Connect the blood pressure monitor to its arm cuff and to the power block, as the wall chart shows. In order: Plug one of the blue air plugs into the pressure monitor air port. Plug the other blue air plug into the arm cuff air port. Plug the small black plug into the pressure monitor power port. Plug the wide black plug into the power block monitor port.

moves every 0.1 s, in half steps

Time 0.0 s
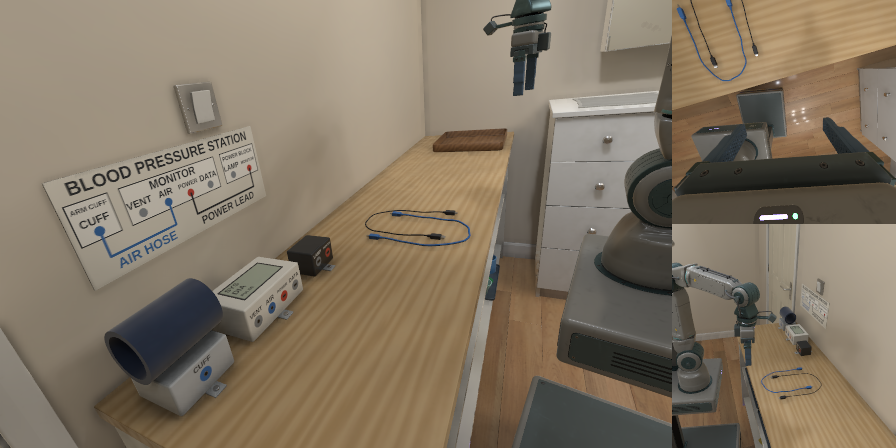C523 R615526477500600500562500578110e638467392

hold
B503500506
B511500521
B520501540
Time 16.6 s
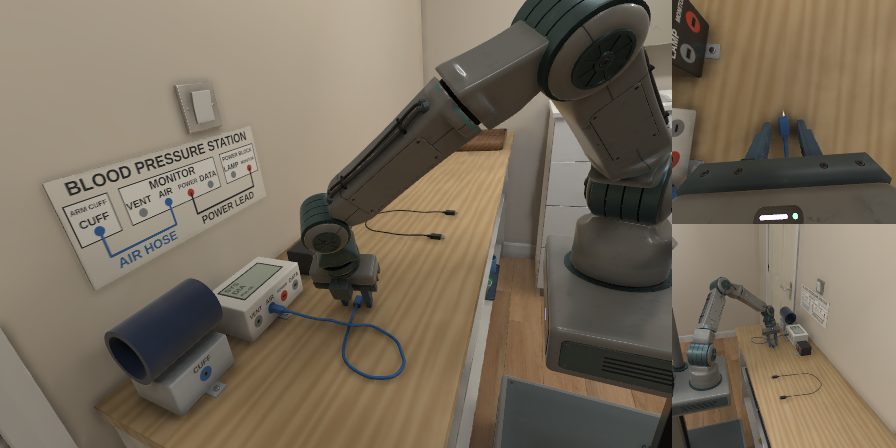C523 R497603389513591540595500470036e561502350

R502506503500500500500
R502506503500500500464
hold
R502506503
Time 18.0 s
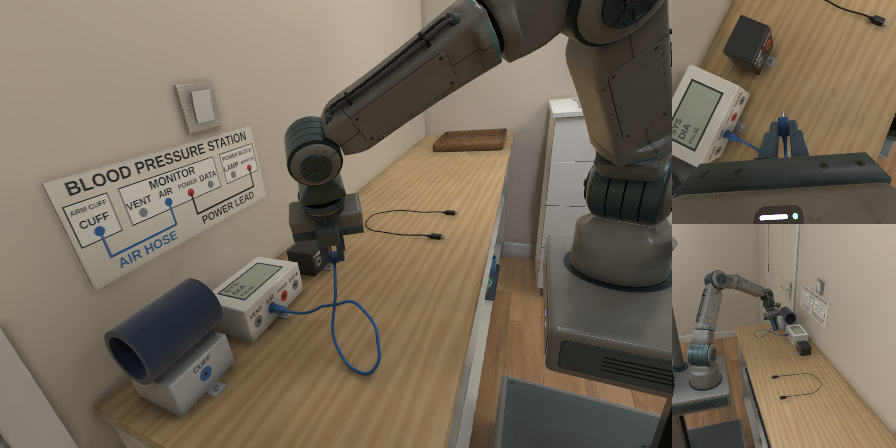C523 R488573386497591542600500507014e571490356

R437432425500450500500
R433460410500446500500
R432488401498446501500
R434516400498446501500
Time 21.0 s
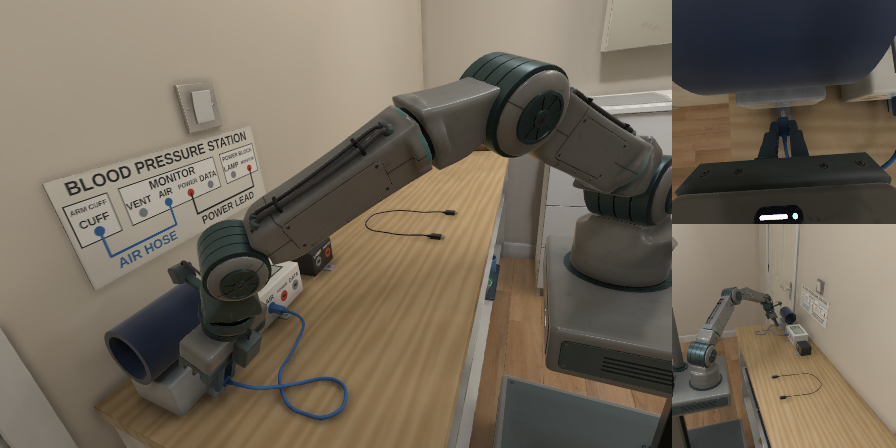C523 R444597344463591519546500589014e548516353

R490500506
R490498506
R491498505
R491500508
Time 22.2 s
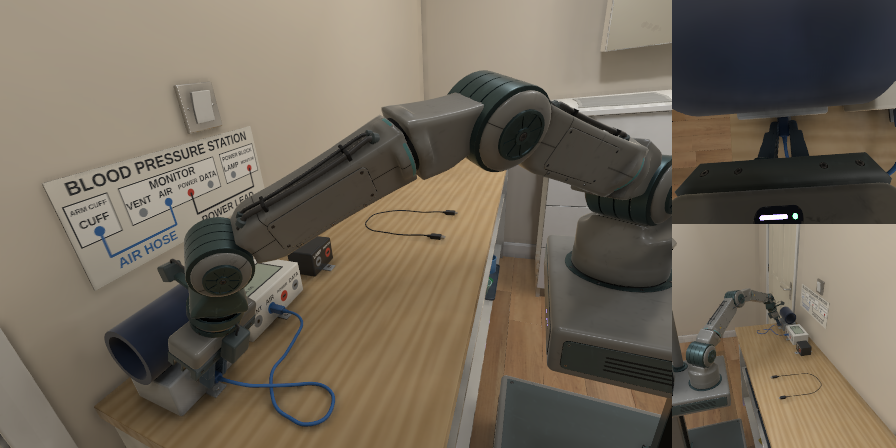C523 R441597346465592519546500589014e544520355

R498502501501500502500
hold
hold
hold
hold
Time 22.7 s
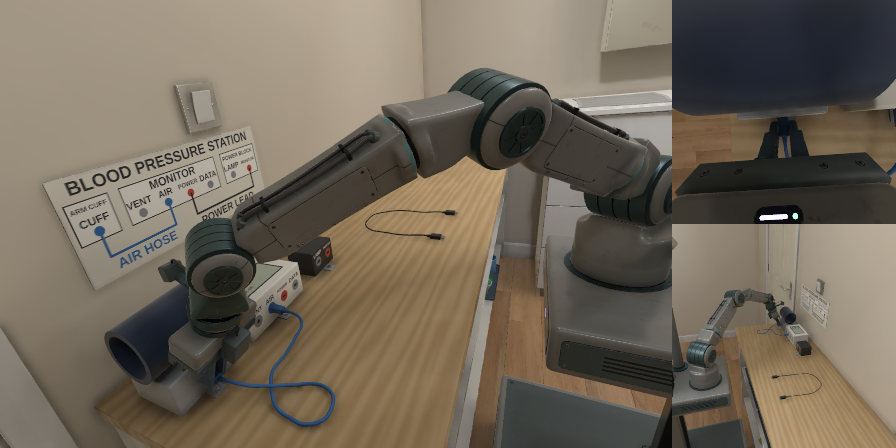C523 R441597346464591519546500589014e544520355

R499500503500500504500
R501500502
R503500501
hold
hold
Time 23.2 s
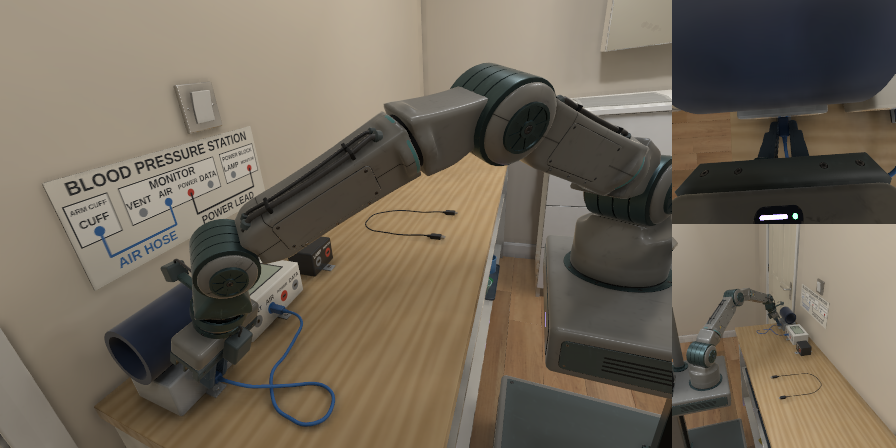C523 R441597346462591519545501589014e545518355

R501500502502500499514
hold
hold
hold
hold
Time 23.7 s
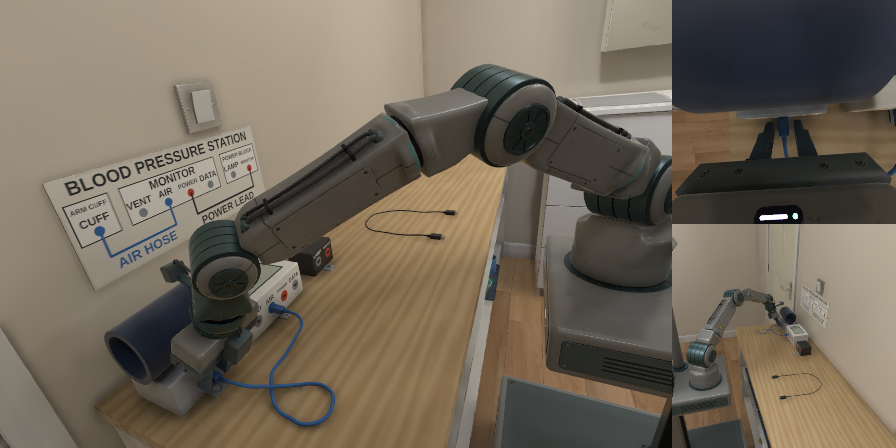C523 R441597346463591519545500589028e545519354

hold
R515484505498506501500
R535468516498512501500
R560460544500528500500
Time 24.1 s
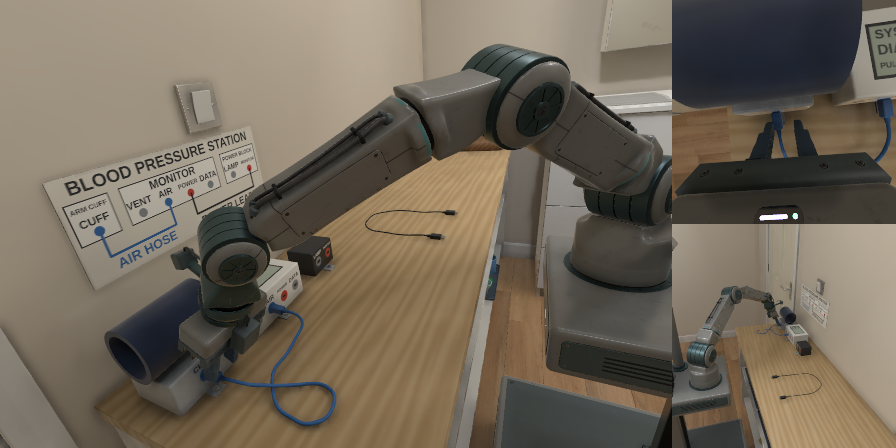C523 R446593348463591521551501586028e548514354

R580466574502544499508
R588474590502554499500
R589480596500558500500
R584488597501560497500
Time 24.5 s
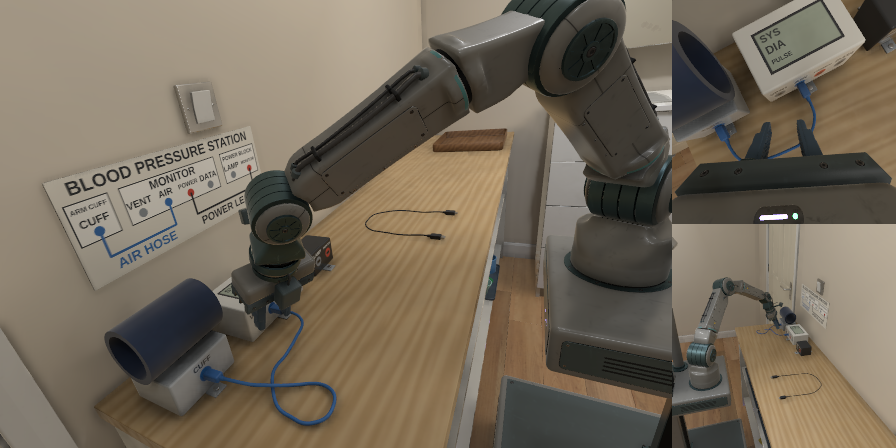C523 R464587368474591533581501559036e559501354

R582490596501562497500
R578492593502562499500
R577494592502560499500
R573494589502560499500
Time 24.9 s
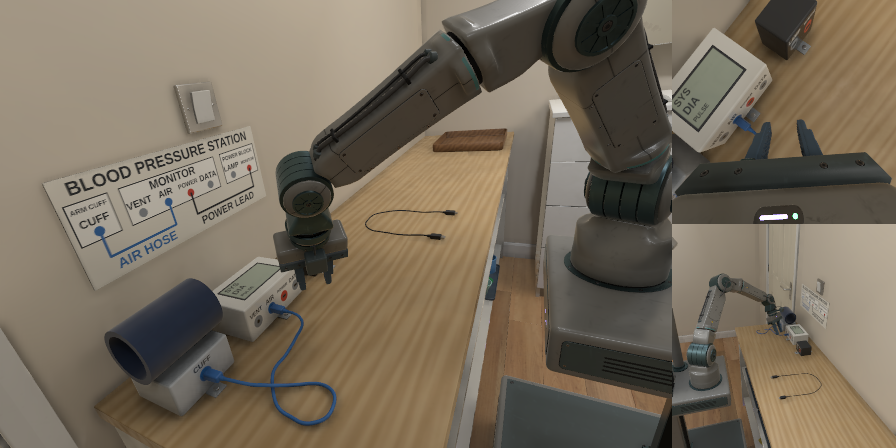C523 R481586387492591541598501518036e565495355

R572496588502562499500
R571496586502562499500
R569496587502560499500
R569496587502560499500
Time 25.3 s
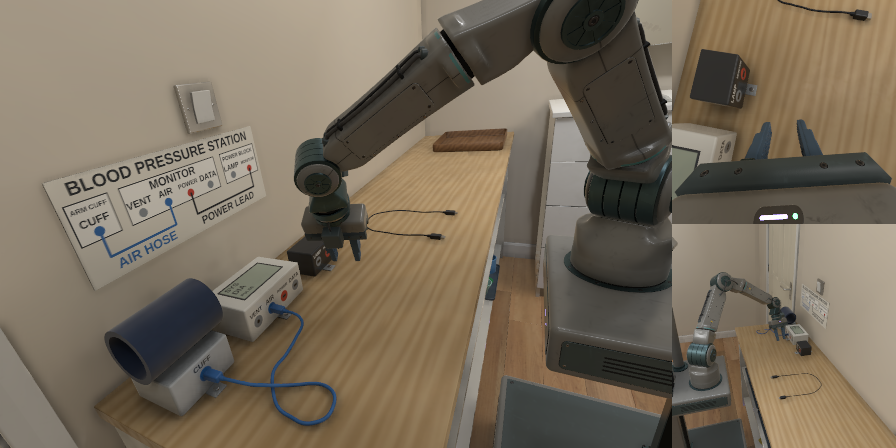C523 R496585406511590541596501473036e565493359

R568496585501560497500
R567498583499560498500
R567498583500560500500
R570498584502560499500
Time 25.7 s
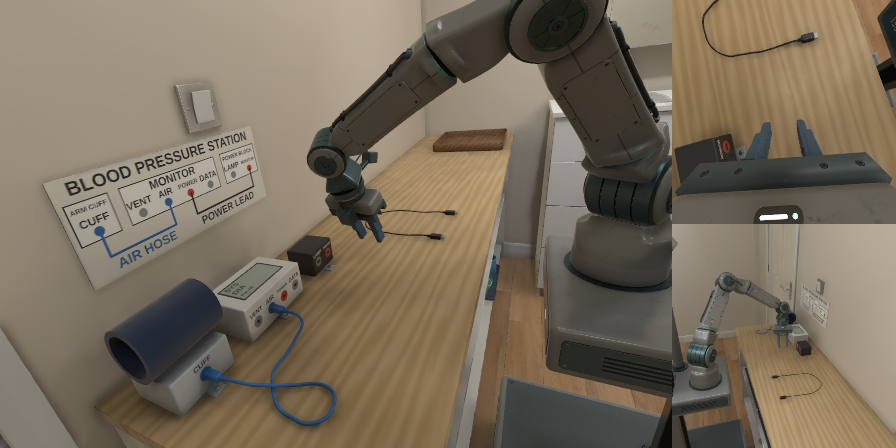C523 R509585422526591533578500437036e563492365

R568498585502560499500
R569500587501560497500
R569500587500558500500
R569500587500558500500e474512550
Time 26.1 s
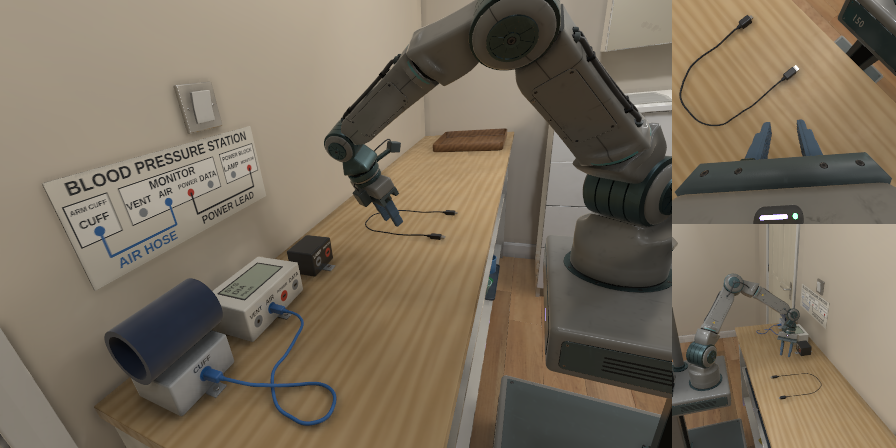C523 R526584443539590517538500408036e558493375

R573500589500560500500
R574502591501560497500
R577502592501558497500
R576504590500556500500
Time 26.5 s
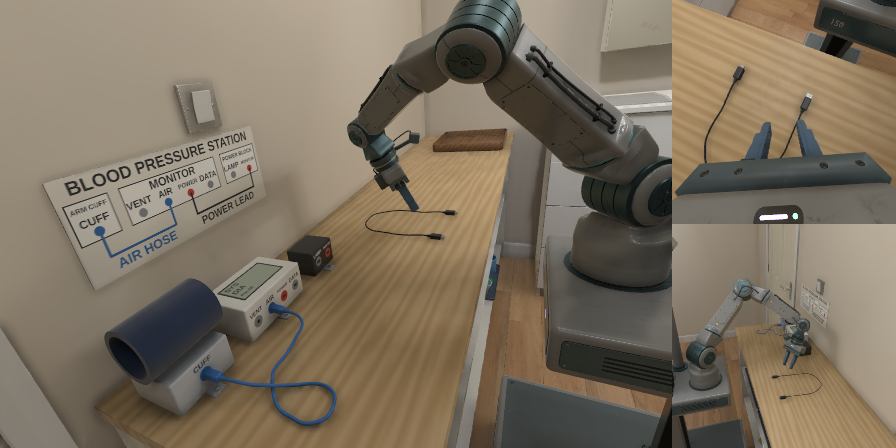C523 R540585460544590500500500400036e552497389

R576504590500556500500
R578508589500552500500
R576514586502548499500
R565518568502540499500
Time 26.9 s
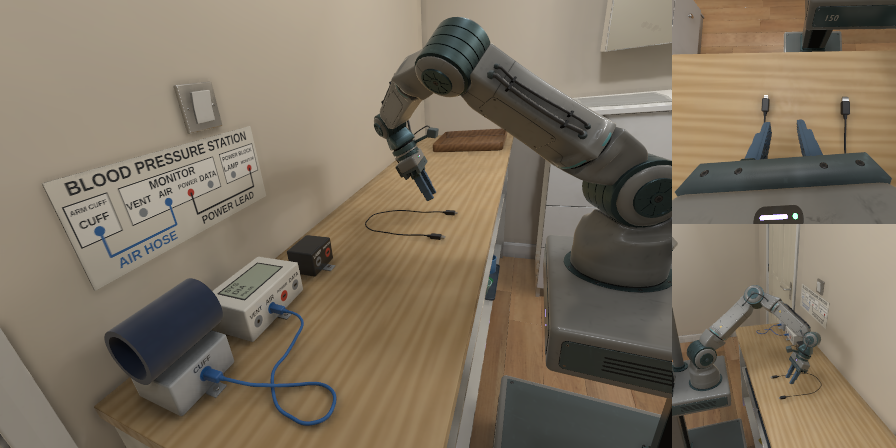C523 R557587479540590483461500408036e549502409

R549520548500528500500
R532520523500514500500
R519520509
R510514501
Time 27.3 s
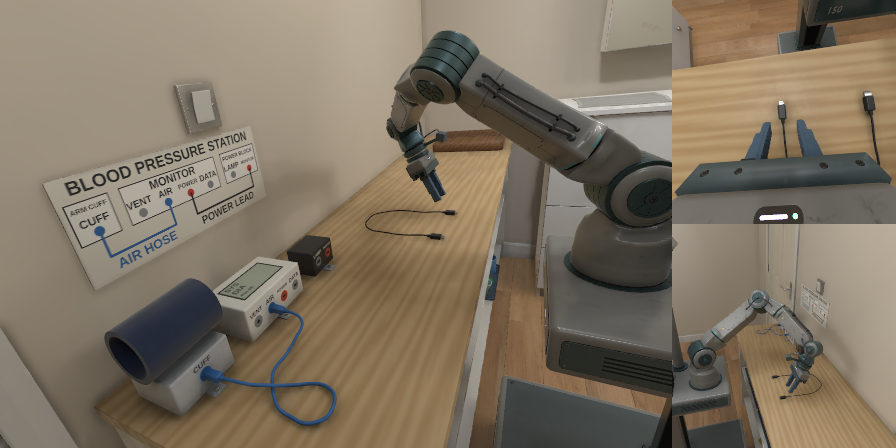C523 R565591486538590478449500414036e549505418

R506510499500500500500
hold
R499502498
R499502498
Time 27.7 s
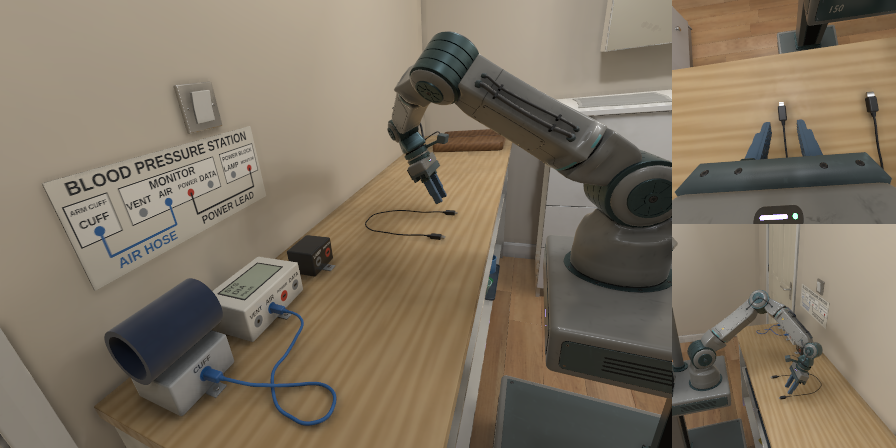C523 R565593486538590478449500414036e549506418

hold
hold
hold
R502498499500490500500
R503498498500476500500
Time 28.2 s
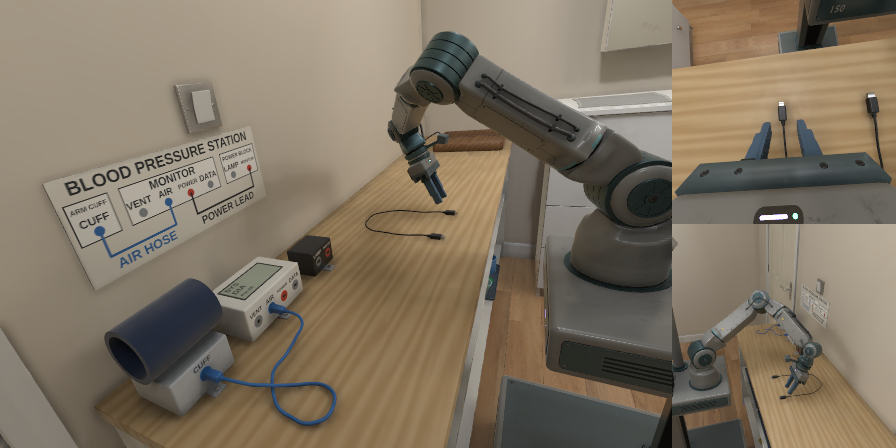C523 R565593485538590479451500413036e549505417

R505496497500458500500
R507496496500446500500
R507496496500440500500
R507496496500440500500
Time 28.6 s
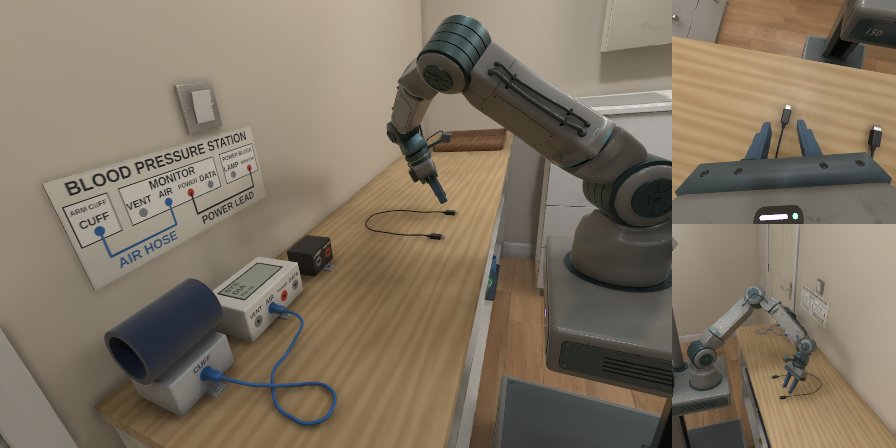C523 R567592485544590494486500401036e551500410

R505496497500440500500
R505496497500440500500
R507496496500440500500
R507496496500440500500
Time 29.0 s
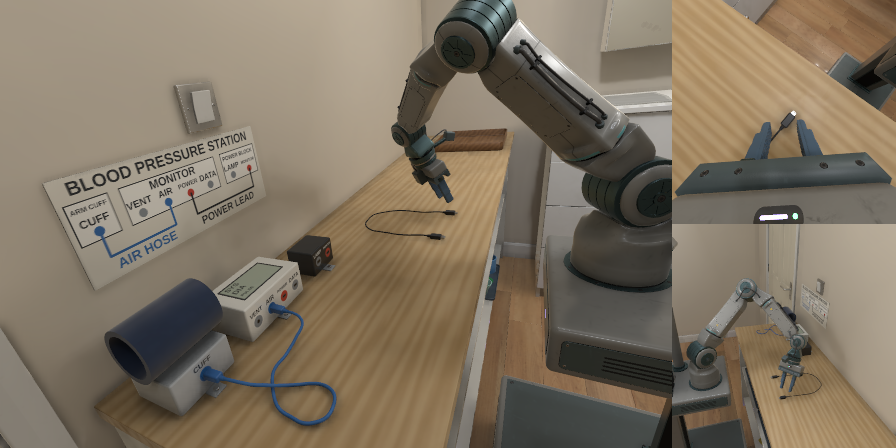C523 R568591484543590511525500403036e558492403

R505496497500440500500
R505496497500440500500
R505498497500440500500
R504498495500440500500
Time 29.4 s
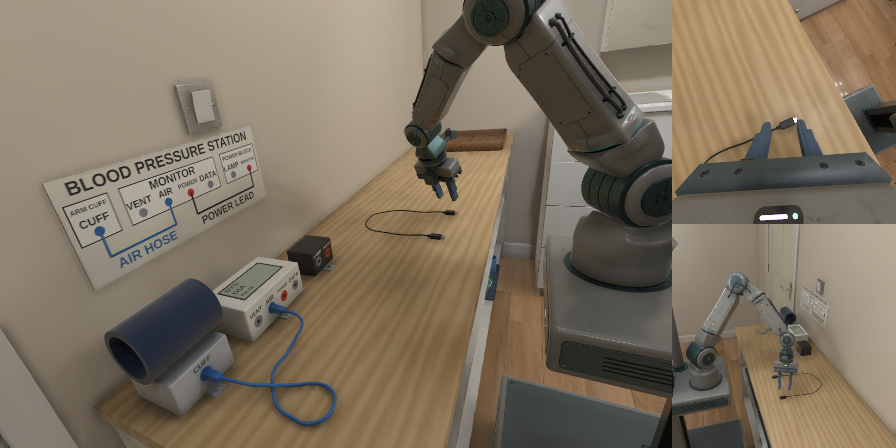C523 R570591483532590531569500428036e568484398

R505496497503440501500
R507496496501442502500
R507496496500442500500
R505496497500440500500
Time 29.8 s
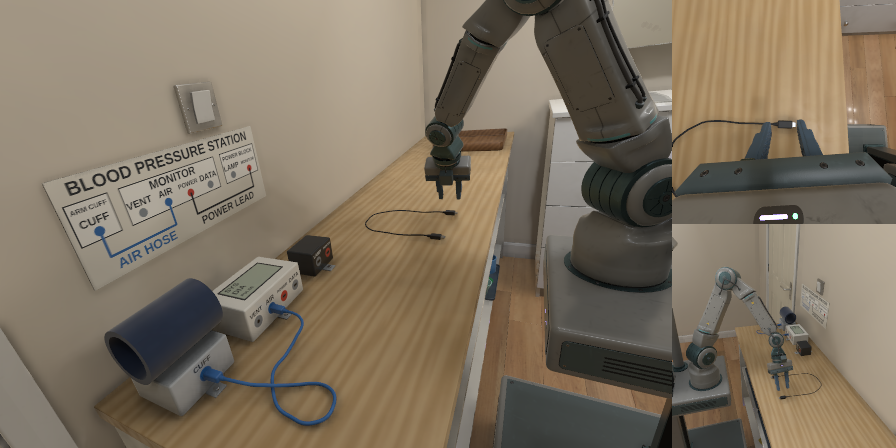C523 R571590483516589542594500465036e581476398

R504496495500440500500
R505496497501440502500
R505496497501440502500
R507498496500444500500
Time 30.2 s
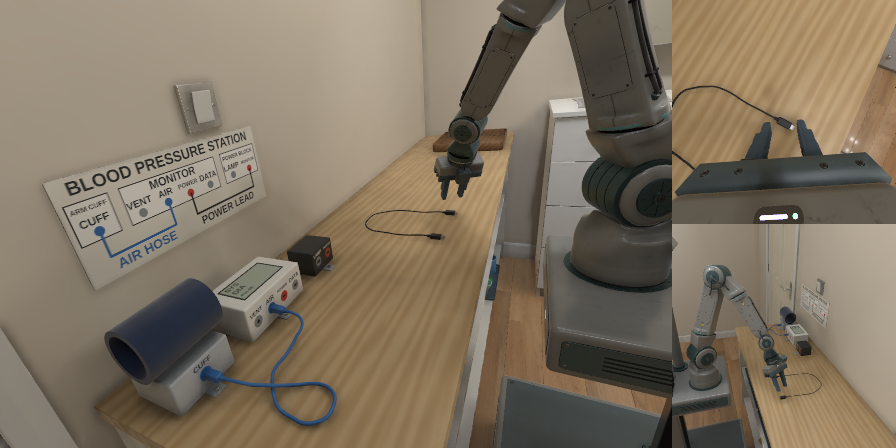C523 R572589482495589545600500510036e597471402

R505498497500456500500
R503496501500468500500
R503496498500474500500
R503498498500474500500
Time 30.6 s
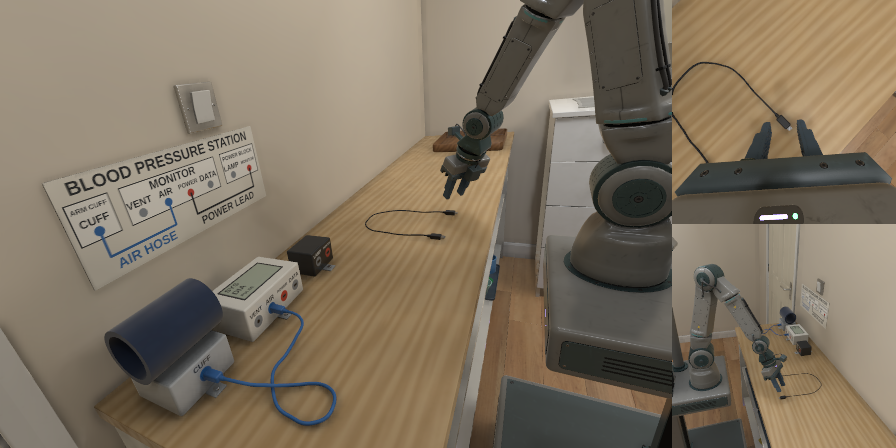C523 R573589482483589542593500536036e608469406

R503500498500474500500
R504500500500474500500e520498507
R504498500502472499500
R503498498502472499500
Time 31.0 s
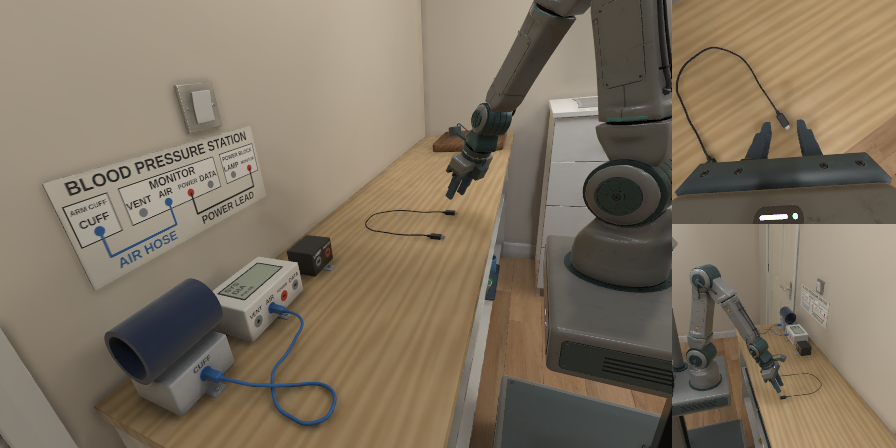C523 R574589481476589539586500551036e613469408

R505498497500472500500
R505498497500464500500
R505498497500452500500
R505500497500452500500
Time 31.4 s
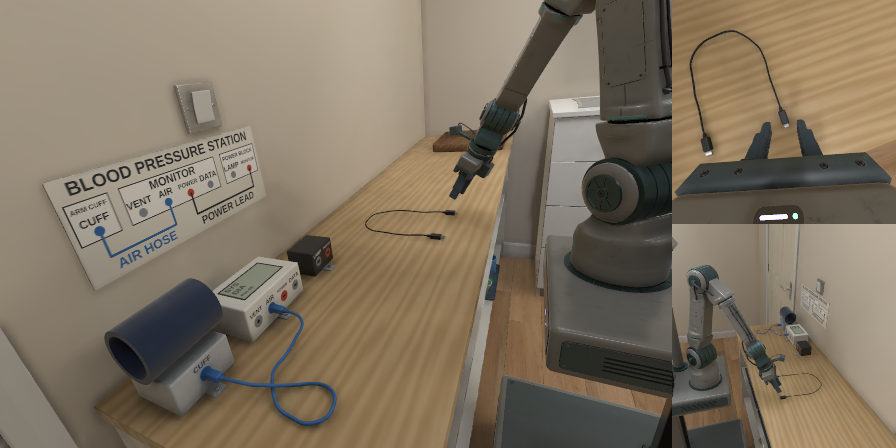C523 R575589480466589531567500574036e616469410

R503502498500458500500
R502508499500472500500
R499516503500488500500
R497518502
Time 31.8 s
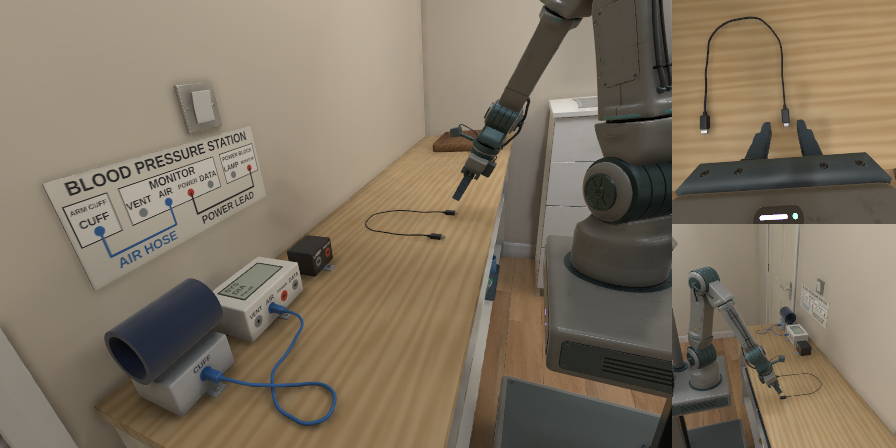C523 R575590481460589523550500587036e617470414

R497514502
R497508502
hold
hold
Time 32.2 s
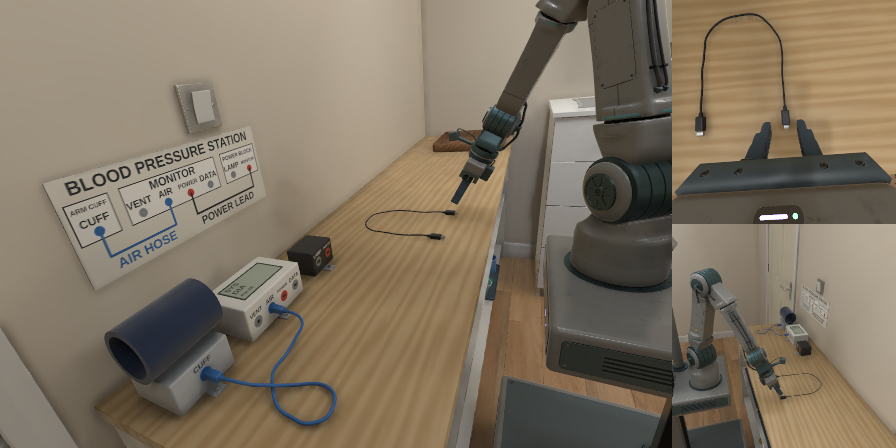C523 R574592481460589523550500587036e617471417

hold
R500500500500510500500
R498500501501524502500
R497500502501540502500
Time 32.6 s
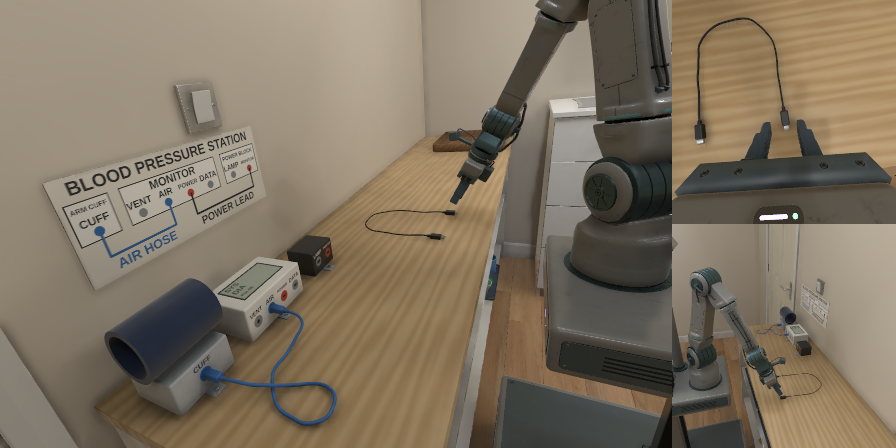C523 R574592481462589526557500582036e617470416

R497498502501550502500
R497498502501542502500
R497498502500530500500
R499500503500522500500
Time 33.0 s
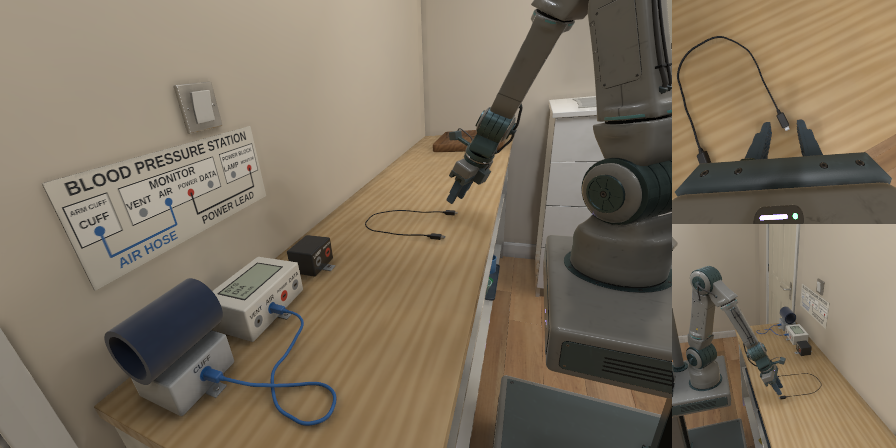C523 R573592482471588537580500560036e614470413

R498500501500520500500
R500500500500520500500
R497500499500520500500
R497500499500520500500
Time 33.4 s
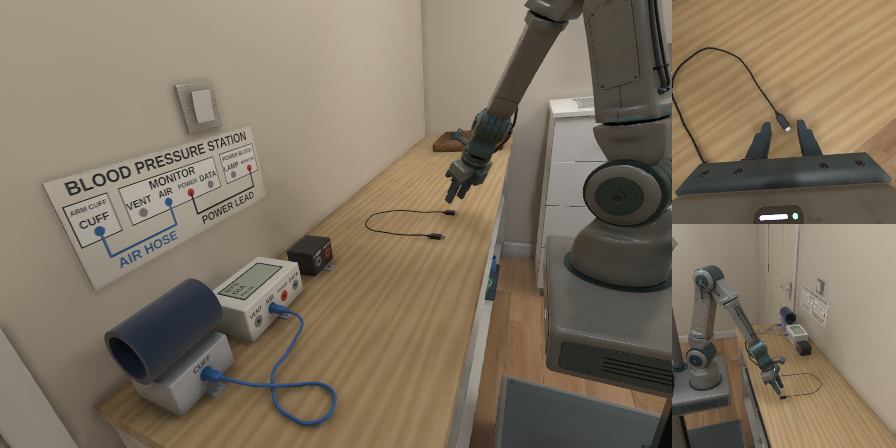C523 R573592482477588541588501547036e610470410

R498500501500518500500
R498500501502518499500
R498500501502520499500
R498500501500518500500e464504482
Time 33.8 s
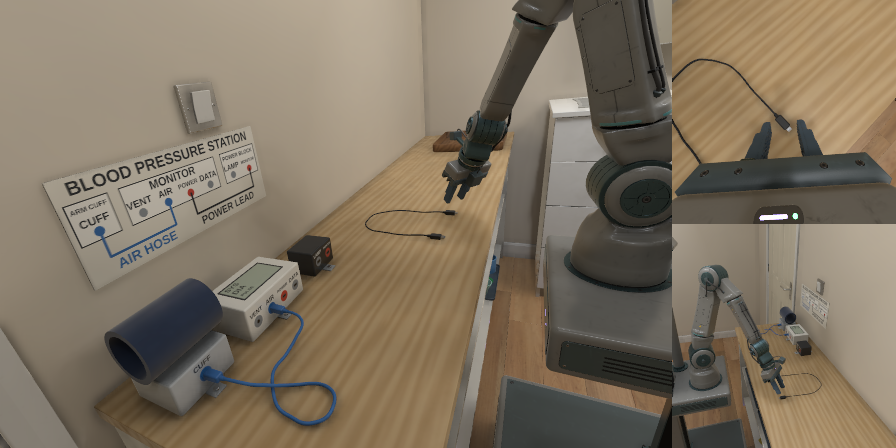C523 R573592482483588545594501535036e602470406

R499500503500518500500
R501502502500526500500e450510474
R496502500502534499500
R497500502502540499500e414524453
